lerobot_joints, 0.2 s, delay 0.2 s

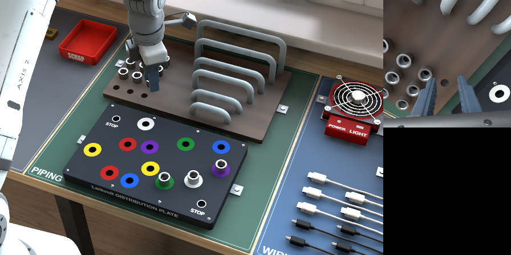R joints 6 48 95 0 37 49, 630 -59 46, -1 0 -100, -81 -59 1, 30. Torso joints 495. Camera -251 -409 939, 64 19 -74, 27 -96 -1
{"j1.pos": 5.8, "j2.pos": 47.9, "j3.pos": 95.2, "j4.pos": -0.4, "j5.pos": 37.3, "j6.pos": 48.6, "grip.pos": 27, "t1.pos": 495.4}

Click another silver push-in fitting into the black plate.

{"j1.pos": 4.3, "j2.pos": 51.2, "j3.pos": 88.7, "j4.pos": -0.2, "j5.pos": 40.1, "j6.pos": 49.9, "grip.pos": 27, "t1.pos": 495.4}
